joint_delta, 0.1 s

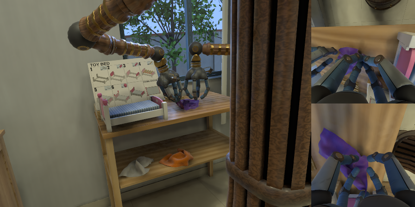R joints 47 59 -92 106 60 -96 -80, 630 -163 829, 0 1 -100, -74 67 0, 40, tips 0 -30 178, 30 0 177, 0 30 177, -31 0 177. L joints 34 77 -106 104 80 -60 24, 617 -15 841, -1 -33 -94, -69 69 -23, 0, tips 0 9 179, 12 2 179, 0 -10 181, -11 -2 180. Torso joints 343. Base. Camera -446 514 1144, 90 -34 -26, -37 -92 -8

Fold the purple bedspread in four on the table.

R498487505499490492553504t500498501i502500502m500502502r499500502 L515492502506498513488500t500480487i470498479m500533476r531502478 B500500500
